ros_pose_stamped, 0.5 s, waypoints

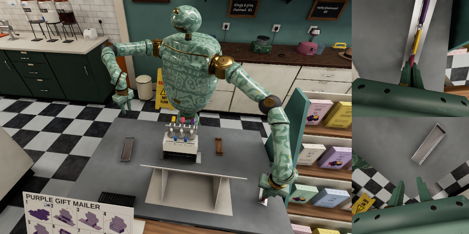R 460 -137 235, -1 0 -100, 100 1 -1, 30. L 337 691 38, 0 0 -100, -17 99 0, 3. Base. Camera 898 569 858, -60 -46 -66, -62 79 1
right_pose: {position: {x: 0.4596, y: -0.1366, z: 0.2352}, orientation: {x: -0.704, y: -0.710, z: 0.002, w: 0.003}}
right_gripper: {position: 0.0298}
left_pose: {position: {x: 0.3365, y: 0.6913, z: 0.0383}, orientation: {x: -0.086, y: 0.996, z: -0.002, w: 0.001}}
left_gripper: {position: 0.0028}
base: {forward: 0.0000, left: 0.0000, turn_left: 0.000}

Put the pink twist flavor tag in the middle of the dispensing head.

right_pose: {position: {x: 0.4596, y: -0.1369, z: 0.2352}, orientation: {x: -0.704, y: -0.710, z: 0.002, w: 0.003}}
left_pose: {position: {x: 0.3370, y: 0.6847, z: 0.0868}, orientation: {x: -0.055, y: 0.998, z: -0.002, w: 0.001}}
left_gripper: {position: 0.0000}
